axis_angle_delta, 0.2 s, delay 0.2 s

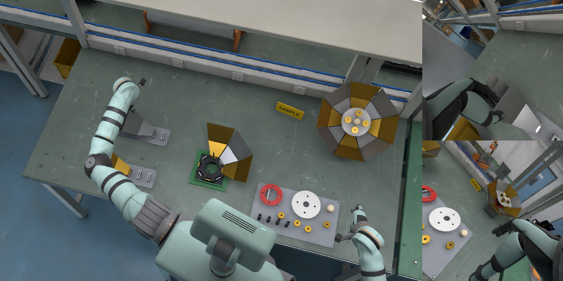R 393 -293 202, 0 0 -100, 97 25 0, 81, tips 13 -10 103, 17 85 106, 3 88 105. L 388 626 181, 4 -33 -94, 10 -94 33, 15, tips 13 -25 105, 20 -53 105, 6 -53 105. Base. Camera -157 -80 1718, 35 22 -91, 50 -87 -1

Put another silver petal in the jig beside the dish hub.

right position: 0.0 0.0 0.0; rotation: -0.53 -0.85 -0.04 0.1; thumb: 0.0 0.0 0.0; index: 0.0 0.3 -0.1
left position: -1.4 2.7 -2.9; rotation: 0.27 0.11 0.96 9.0; gripper: 1.6; thumb: 0.0 -0.1 0.0; index: 0.0 0.0 0.0; middle: 0.0 0.0 0.0
base: 0.0 0.0 0.0
